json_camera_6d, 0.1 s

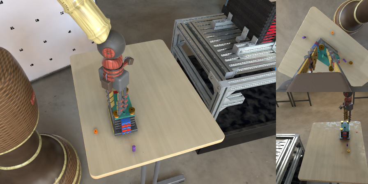R -81 50 859, -1 67 74, -82 -43 37, 36. Camera 1538, 1 -67 -74
{"arm": {"position": [-0.081, 0.050, 0.859], "rotation": [-0.569, 0.604, -0.558, -0.822, -0.430, 0.373], "gripper": 0.036}}

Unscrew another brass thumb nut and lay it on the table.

{"arm": {"position": [-0.043, 0.047, 0.863], "rotation": [-0.739, 0.495, -0.456, -0.673, -0.552, 0.493], "gripper": 0.036}}
